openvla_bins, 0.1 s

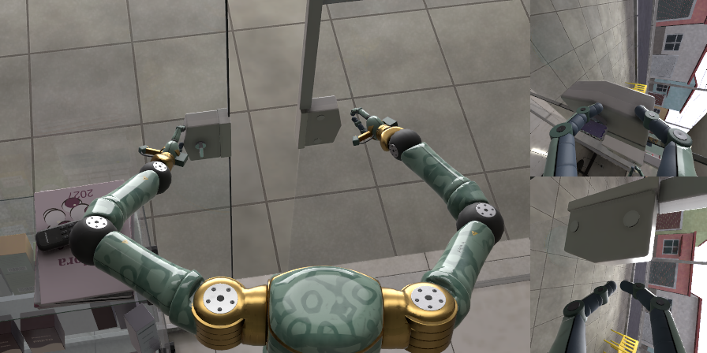R 196 -131 1935, -53 -39 75, -23 -79 -57, 3, tips 0 -7 96, 0 6 96. L -179 -85 1906, 24 -51 83, 16 -82 -55, 31, tips 0 21 96, 0 -20 96. Camera 2676, 2 -53 -85

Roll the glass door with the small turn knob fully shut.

121 126 130 128 129 127 8 128 128 128 128 130 129 127 132 126 135 117 134 132 128 128 128 128 131 129
